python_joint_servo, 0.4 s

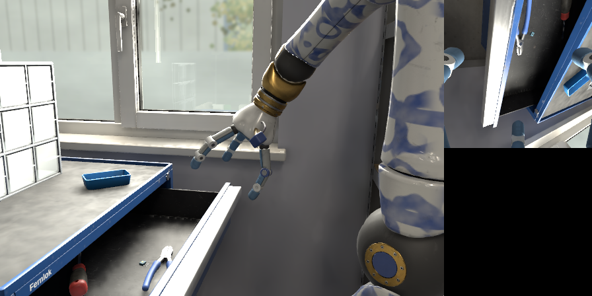R joints 84 -5 -22 123 33 47 -63, 46 -401 229, 32 -41 -85, 36 -78 51, 129, tips 0 -73 146, 63 36 147, -63 37 147. Torso joints 488. Camera 472 234 440, -53 -82 -21, -84 55 1
arm.servo_j([1.468, -0.081, -0.388, 2.145, 0.571, 0.824, -1.100])
arm.gripper.move(0.129)
arm.move_thumb(0.000, -0.073, 0.146)
arm.move_index(0.063, 0.036, 0.147)
arm.move_middle(-0.063, 0.037, 0.147)
torso.move(0.488)

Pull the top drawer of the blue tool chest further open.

arm.servo_j([1.405, 0.090, -0.342, 2.084, 0.562, 0.786, -1.257])
arm.gripper.move(0.130)
arm.move_index(0.063, 0.037, 0.146)
arm.move_middle(-0.063, 0.037, 0.146)
